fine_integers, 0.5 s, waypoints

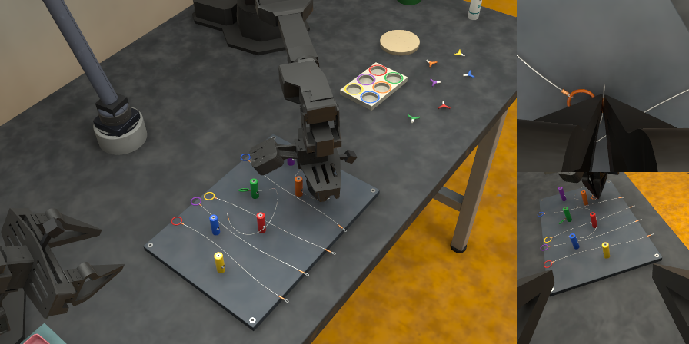R 306 -329 193, 30 76 -58, 91 -40 -6, 66. L 441 29 12, 1 1 -100, 63 -78 0, 1. Camera 759 -598 819, -40 56 -72, 85 52 -7
30614,-32920,19288,-20282,-12745,-9884,6600,44085,2934,1214,-29545,-10514,-239,114

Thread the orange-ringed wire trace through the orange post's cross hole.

30670,-32907,19269,-20281,-12740,-9909,6600,44583,3644,2184,-29222,-11307,-118,0
